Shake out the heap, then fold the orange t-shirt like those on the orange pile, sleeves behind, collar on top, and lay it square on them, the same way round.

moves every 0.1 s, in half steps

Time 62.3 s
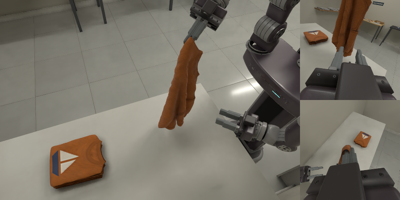C555 R528596368445557439419480555002e621555436 L567663346415514550551500586037e622586319

hold
hold
hold
hold
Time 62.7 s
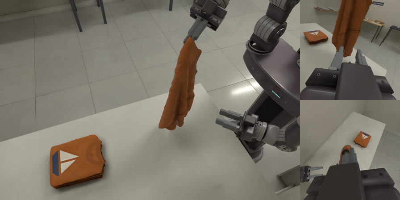C555 R528596368445557439419480555002e621555436 L567663346415514550551500586037e622586319

hold
hold
hold
hold
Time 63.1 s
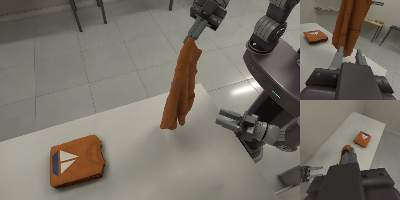C555 R528596368445557439419480555002e621555436 L567663346415514550551500586037e622586319

hold
hold
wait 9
R500498500 L500498503500498500500
R492498491499500499500 L493496510501484499500
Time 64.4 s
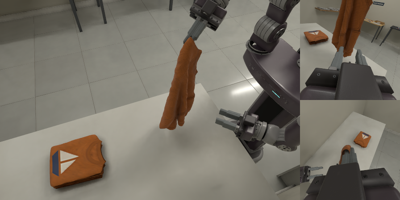C555 R528596367445557439419480555002e621555436 L567663346413514548549500587037e621586320

R483498480497500500500 L487496518501470499500
R477498474 L486496522500466497500
R476496473497500500500 L487496523500464497500
R479496473494500500500 L488494522500464497500
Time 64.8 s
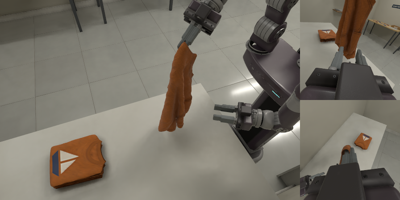C555 R523596362445557439419481555002e615557432 L564662350405516528528499596037e617584332

R480496474 L488494519500464497500
R480496474496500502500 L490496520500464497500e491492600
R480496471 L490496520500462497500e500490605
R480496471496498502500 L490494520500462497500
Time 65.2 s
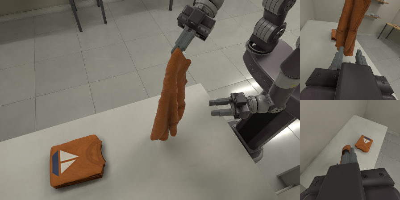C555 R517596355445555437419482555002e609561428 L561661354402519498497499600037e614582353

R479496473 L490492520500464497500
R479498473 L490494520500464497500
R480496474497500500500 L494496519500466497500
R489496485 L498498514501478499500
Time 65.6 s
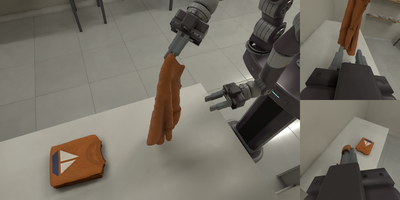C555 R512596349446554436418483555002e603565423 L559661358406521474473500596037e617580371

R500498494 L500498506
R504498498499500501500
hold
hold
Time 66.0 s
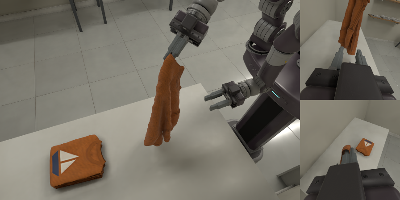C555 R512596349445553435418483555002e603565423 L559661358406521472471500596037e618580374

hold
hold
hold
hold
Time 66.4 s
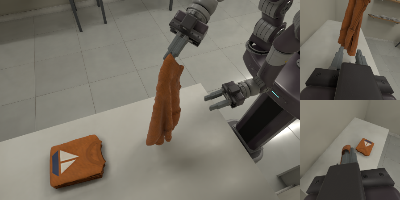C555 R512596349445553435418483555002e603565423 L558661358406521472471500596037e618580373

hold
hold
hold
hold
hold
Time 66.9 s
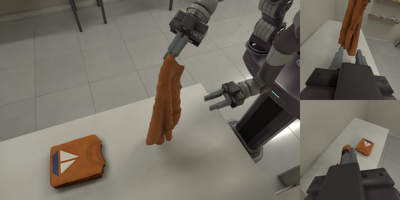C555 R512596349445553435418483555002e603565423 L558661358406521472472500596037e618580373

hold
hold
hold
hold
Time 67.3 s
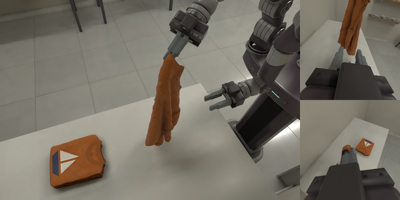C555 R512596349445553435418483555002e603565423 L558661358406521472472500596037e618580373

hold
hold
hold
hold
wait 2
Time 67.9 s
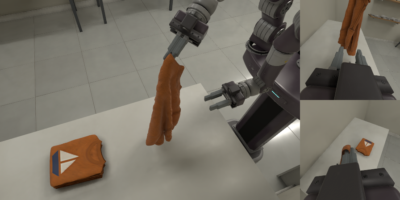C555 R512596349445553435418483555002e603565423 L558661358406521472472500596037e618580373

hold
hold
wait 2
L463488488500504500497
L422476473500508500500
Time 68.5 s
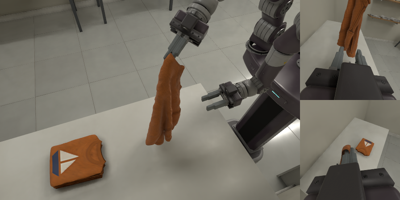C555 R512595349445553435418483555002e603565423 L553659357406521474473500596034e617579371

L408472468500512500500
L413474471500512500500
L449484482
hold
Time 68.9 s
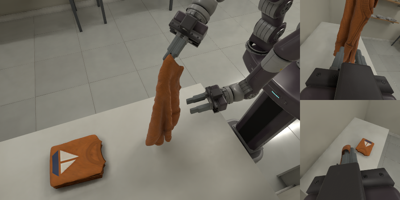C555 R512596349445553435418483555002e603565423 L537656351404521479479500598034e616578362

L503494503
hold
hold
hold
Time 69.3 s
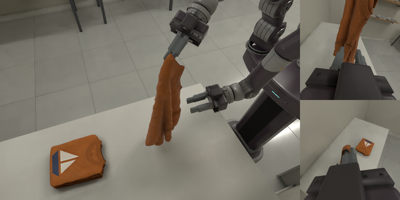C555 R512596349445553435418483555002e603565423 L538655352404521480479500598034e616578362

L501498499
hold
R504496501
hold
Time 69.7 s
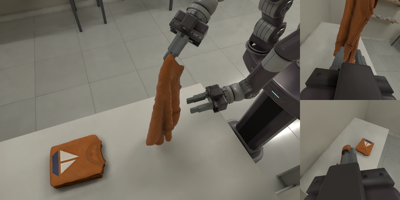C555 R512596349445553435418483555002e603565423 L538655352404521480479500598034e616578362

hold
hold
hold
hold
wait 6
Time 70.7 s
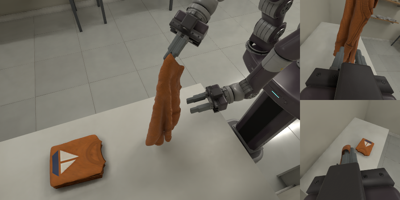C555 R512596349445553435418483555002e603565423 L538655352404521480479500598034e616578362

L489502498500500500512
L474504496
L466506493
L463506491
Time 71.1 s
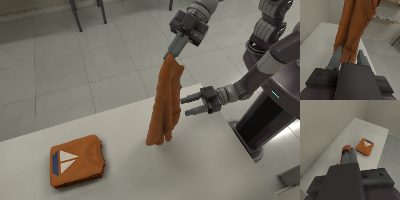C555 R512596349445553435418483555002e603565423 L531657351404521480479500598046e613580361

L464504492
L467502492
L481502497
hold
